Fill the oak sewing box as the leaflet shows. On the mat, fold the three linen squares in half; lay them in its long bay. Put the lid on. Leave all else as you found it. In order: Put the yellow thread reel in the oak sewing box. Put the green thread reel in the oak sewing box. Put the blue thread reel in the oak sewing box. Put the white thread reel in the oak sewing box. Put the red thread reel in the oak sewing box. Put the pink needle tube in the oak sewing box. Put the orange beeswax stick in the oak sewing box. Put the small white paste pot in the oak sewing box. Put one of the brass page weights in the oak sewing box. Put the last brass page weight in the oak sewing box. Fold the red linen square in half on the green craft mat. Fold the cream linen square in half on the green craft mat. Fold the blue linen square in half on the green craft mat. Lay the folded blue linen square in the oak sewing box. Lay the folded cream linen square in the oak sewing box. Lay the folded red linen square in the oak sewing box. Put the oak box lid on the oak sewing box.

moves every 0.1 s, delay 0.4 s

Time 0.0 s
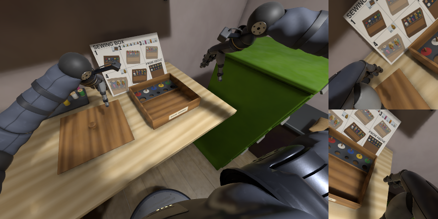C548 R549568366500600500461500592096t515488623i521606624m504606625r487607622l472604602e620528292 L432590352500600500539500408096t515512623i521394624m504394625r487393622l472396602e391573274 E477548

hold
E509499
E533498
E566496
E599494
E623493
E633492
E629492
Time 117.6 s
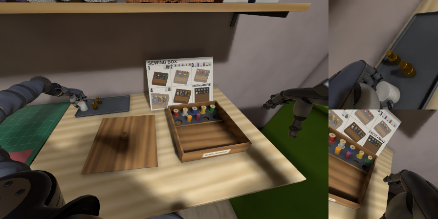C542 R590568316500600500500500600096t515488623i521606624m504606625r487607622l472604602e619506218 L371616393500600500473500404021t515479624i515430625m506456567r490460560l479460554e374558293 E520542

L502465500m500499499r499499499l500499499
L508462498
L517463496
L531476493
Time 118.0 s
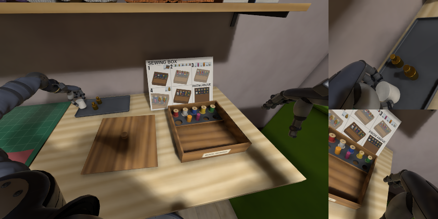C542 R590568316500600500500500600096t515488623i521606624m504606625r487607622l472604602e619506218 L371610393500600500473500404021t515479624i515430625m506456564r490459557l479459552e374557292 E520542

L542490491
L546498490
L547499489
L547499489
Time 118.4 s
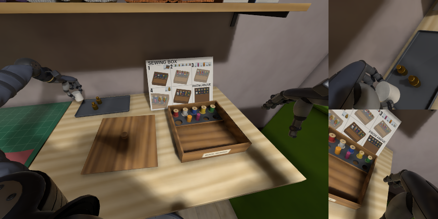C542 R590568316500600499500501600096t515488623i521606624m504606625r487607622l472604602e619506218 L375594392500600500473500404022t515479624i515430625m506455563r490458556l478458551e373555291 E520542

L547499490
L547499490
L547499489
L547499489
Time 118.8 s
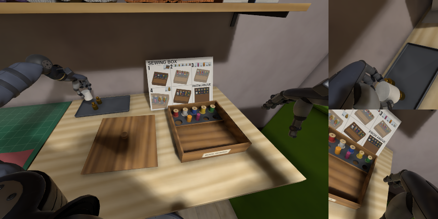C542 R590568316500600499500501600096t515488623i521606624m504606625r487607622l472604602e619506218 L396592387500600500474500404022t515479624i515430625m506455563r490458556l478458551e372554287 E520542

L547499490
L547499490
L547499489
L546499489e510501520
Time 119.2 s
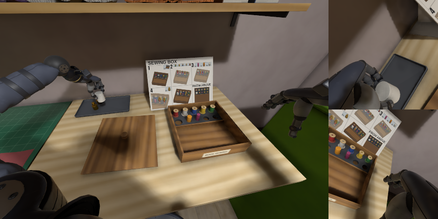C542 R590568316500600499500501600096t515488623i521606624m504606625r487607622l472604602e619506218 L416591383500600500474500404022t515479624i515430625m506455563r490458556l478458551e373555290 E520542

L546498490e512500523
L547498490
L547499489
L547499489
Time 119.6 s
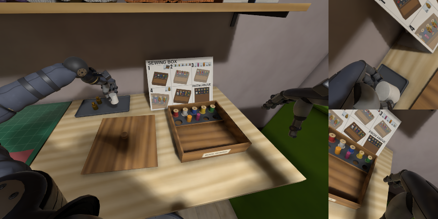C542 R590568316500600500500500600096t515488623i521606624m504606625r487607622l472604602e619505218 L436591378500600500474500404022t515479624i515430625m506455563r490458556l478458551e376556297 E520542

L546499490
L547499490
L547500490e530499529
L547501490
